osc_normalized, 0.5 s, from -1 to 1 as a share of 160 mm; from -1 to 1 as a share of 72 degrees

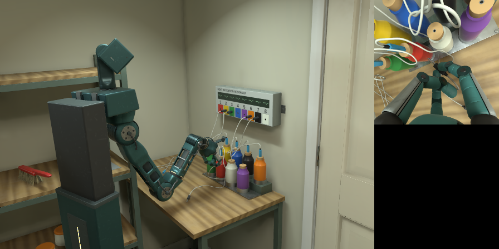R 589 -115 143, 51 -11 -85, -85 -24 -48, 18, tips 0 29 106, 10 6 152, -10 6 152. Base. Camera -727 -948 755, 77 59 -25, 60 -80 -5

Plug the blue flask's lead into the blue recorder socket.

[0.209, 0.015, 0.526, -0.164, -0.090, -0.281, 0.73, 0.000, 0.000, 0.000, 0.000, 0.000, 0.000, 0.000, 0.000, 0.000, 0.000, 0.000, 0.000]
